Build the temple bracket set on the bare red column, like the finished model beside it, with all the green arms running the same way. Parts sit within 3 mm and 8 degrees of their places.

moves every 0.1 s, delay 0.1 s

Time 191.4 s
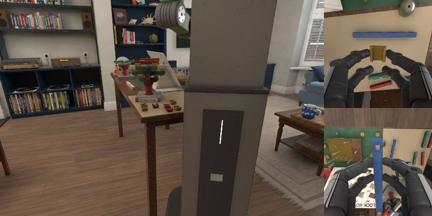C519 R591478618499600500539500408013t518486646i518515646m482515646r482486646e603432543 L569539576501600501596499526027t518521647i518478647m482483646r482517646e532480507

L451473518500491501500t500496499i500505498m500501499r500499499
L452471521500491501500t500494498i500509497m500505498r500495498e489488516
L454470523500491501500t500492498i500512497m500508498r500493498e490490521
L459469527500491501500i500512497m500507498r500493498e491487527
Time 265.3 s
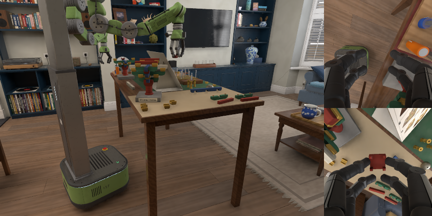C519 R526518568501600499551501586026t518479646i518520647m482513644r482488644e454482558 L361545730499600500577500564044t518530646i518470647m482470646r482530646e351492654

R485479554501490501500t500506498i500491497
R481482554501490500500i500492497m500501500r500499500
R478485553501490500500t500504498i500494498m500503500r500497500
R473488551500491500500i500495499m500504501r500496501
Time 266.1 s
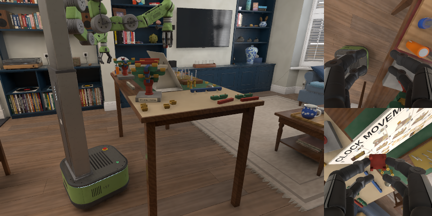C519 R508505618501600499523500597026t518479646i518521647m482515644r482485644e447470579 L361545730499600500577500564044t518530646i518470647m482470646r482530646e351492654

R460496544501492501500t500507498
R459496542501492500500
R457496541501492500500
R455498539501491501500
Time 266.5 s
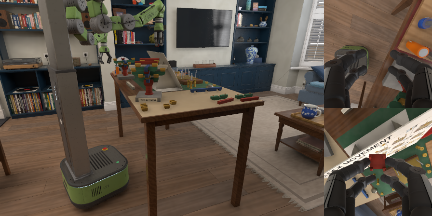C519 R491503639501600500511500599026t518479646i518520646m482512643r482488643e441469587 L361545730499600500577500564044t518530646i518470647m482470646r482530646e351492654

R454499538500491501500
R453501537500491500500
R453504536501492500500
R454507536501492501500
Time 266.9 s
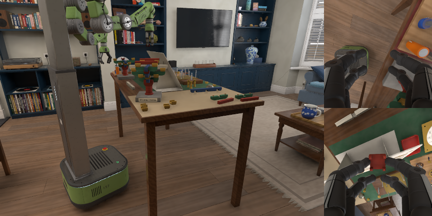C519 R472504657501600499498501600026t518479646i518520646m482512643r482488643e434469596 L361545730499600500577500564044t518530646i518470647m482470646r482530646e351492654

R455511536501492501500
R457516536501492500500
R459520536501492500500
R460523535501492500500
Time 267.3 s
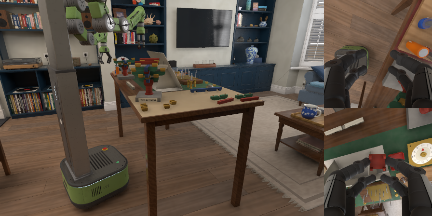C519 R453510674501600499486501599026t518479646i518520646m482512643r482488643e428474607 L361545730500600500577500564044t518530646i518470647m482470646r482530646e351492654

R461526535501492500500
R463528535501493500500
R465528534502493501500
R469525530502494501500
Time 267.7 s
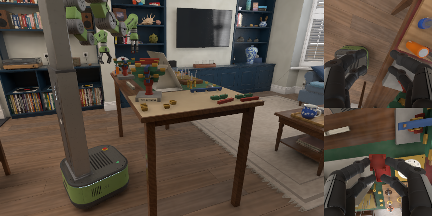C519 R437522691501600498475502597026t518479646i518520646m482512643r482488643e421477619 L361545730499600500577500564044t518530646i518470647m482470646r482530646e351492654

R474521526502495500500
R481516519502496500500
R488511512502497500500
R495505505
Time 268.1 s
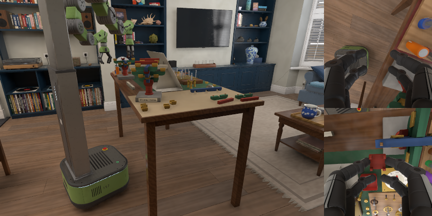C519 R427530701501600499468501595026t518479646i518520646m482512643r482488643e418472625 L361545730500600500577500564044t518530646i518470647m482470646r482530646e351492654

hold
hold
hold
hold
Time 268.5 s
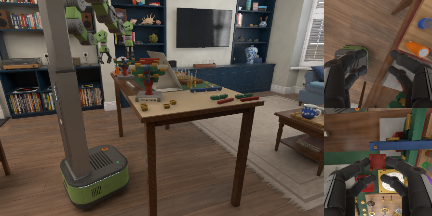C519 R426531703501600500467500594026t518479646i518520646m482512643r482488643e417471626 L361545730500600500577500564044t518530646i518470647m482470646r482530646e351492654

hold
R501499497
R502499497
hold
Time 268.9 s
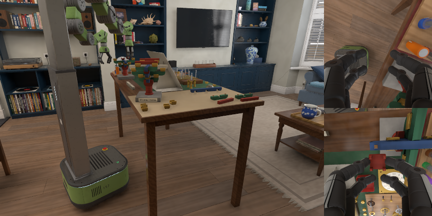C519 R426531703501600500467500594026t518479646i518520646m482512643r482488643e417472625 L361545730500600500577500564044t518530646i518470647m482470646r482530646e351492654

hold
hold
R493501495
R487502492500499501500
R487504491
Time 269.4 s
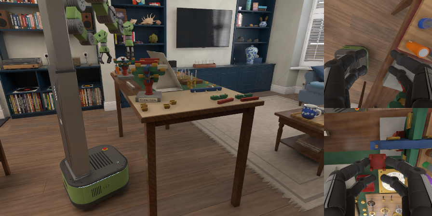C519 R425532702501600500467500594026t518479646i518520646m482512643r482488643e416474624 L361545730500600500577500564044t518530646i518470647m482470646r482530646e351492654

R491504493
R495504495
R497505496
R498505497
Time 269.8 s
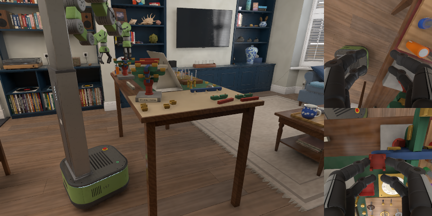C519 R421534700500600500466500594026t518479646i518520646m482512643r482488643e415476623 L361545730500600500577500564044t518530646i518470647m482470646r482530646e351492654

R499504498
hold
hold
hold
